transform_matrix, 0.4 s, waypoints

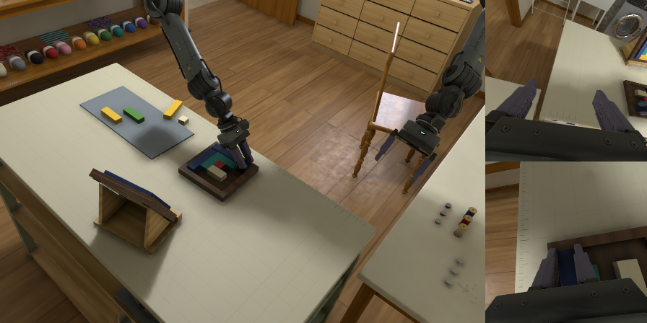R 309 -18 47, 22 58 -79, 94 -35 1, 29. L 387 403 252, 68 -36 -64, -36 -92 13, 94. Base. Camera 1255 179 939, -72 -16 -68, -30 95 10
right matrix: 0.270 0.938 0.219 0.309 0.739 -0.348 0.577 -0.018 0.618 0.006 -0.787 0.047; gripper: 0.029
left matrix: 0.638 -0.357 0.682 0.387 -0.137 -0.924 -0.356 0.403 0.758 0.133 -0.639 0.252; gripper: 0.094
base: 0.000 0.000 0.000

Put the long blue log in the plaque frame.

right matrix: 0.271 0.939 0.213 0.307 0.742 -0.345 0.575 -0.017 0.613 0.002 -0.790 0.045; gripper: 0.000
left matrix: 0.638 -0.357 0.682 0.387 -0.137 -0.924 -0.356 0.403 0.757 0.134 -0.639 0.252
